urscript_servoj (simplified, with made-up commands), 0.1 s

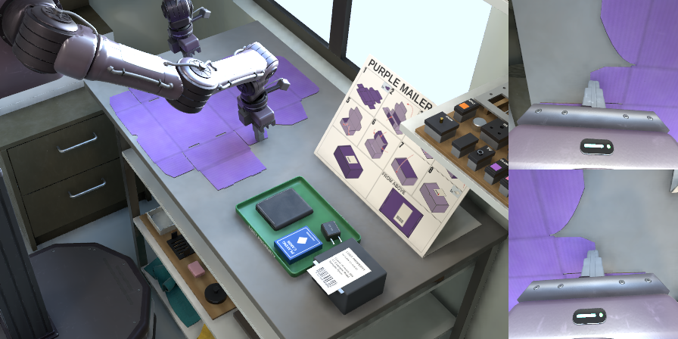R joints 57 19 -77 47 -60 -24 107, 592 -152 16, 14 2 -99, 1 -100 -2, 0. L joints 57 28 -76 51 -59 -21 102, 589 226 16, 14 -3 -99, 0 -100 3, 0. Torso joints 805. Base. Camera -205 -1352 1282, 39 60 -69, 84 -54 1
right: servoj([1.0016, 0.3239, -1.3380, 0.8210, -1.0453, -0.4275, 1.8598])
right: rq_move(255)
left: servoj([0.9872, 0.4828, -1.3262, 0.8835, -1.0345, -0.3632, 1.7875])
left: rq_move(255)
set_torso([0.805])
set_base([0.000, 0.000, 0.0000])

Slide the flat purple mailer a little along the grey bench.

right: servoj([1.0070, 0.3010, -1.3426, 0.7542, -1.0329, -0.4031, 1.8223])
left: servoj([0.9953, 0.4391, -1.3317, 0.8185, -1.0300, -0.3537, 1.7698])
set_torso([0.804])
set_base([0.000, 0.000, -0.0001])
